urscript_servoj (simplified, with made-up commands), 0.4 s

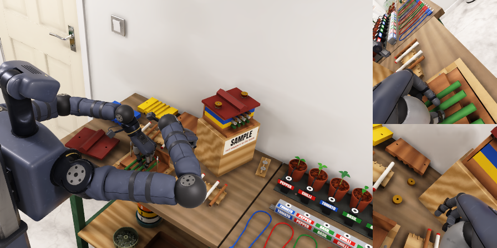R joints 126 72 -118 125 70 -69 62, 490 -301 133, 0 0 -100, 100 -9 0, 47, tips 15 4 124, 15 89 125, 7 44 74, -10 40 66, -22 39 60. L joints 72 4 -75 94 75 -67 -5, 415 -174 42, 0 0 -100, 1 100 0, 2, tips 15 -35 125, 16 -58 126, 7 -45 64, -10 -42 58, -22 -42 52. Torso joints 618. Base. Camera -501 -908 1153, 68 41 -61, 56 -83 7
right: servoj([2.1950, 1.2505, -2.0681, 2.1841, 1.2187, -1.2088, 1.0854])
right: rq_move(129)
right: set_thumb([0.015, 0.004, 0.124])
right: set_index([0.015, 0.089, 0.125])
right: set_middle([0.007, 0.044, 0.074])
right: set_ring([-0.010, 0.040, 0.066])
right: set_little([-0.022, 0.039, 0.060])
left: servoj([1.2512, 0.0770, -1.3174, 1.6429, 1.3165, -1.1645, -0.0949])
left: rq_move(251)
left: set_thumb([0.015, -0.035, 0.125])
left: set_index([0.016, -0.058, 0.126])
left: set_middle([0.007, -0.045, 0.064])
left: set_ring([-0.010, -0.042, 0.058])
left: set_little([-0.022, -0.042, 0.052])
set_torso([0.618])
set_base([0.000, 0.000, 0.0000])

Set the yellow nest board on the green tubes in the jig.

right: rq_move(130)
right: set_little([-0.021, 0.039, 0.060])
left: rq_move(239)
left: set_thumb([0.015, -0.032, 0.124])
left: set_index([0.015, -0.060, 0.125])
left: set_middle([0.007, -0.045, 0.067])
left: set_ring([-0.010, -0.042, 0.060])
left: set_little([-0.021, -0.040, 0.056])
set_base([0.000, 0.000, -0.0004])
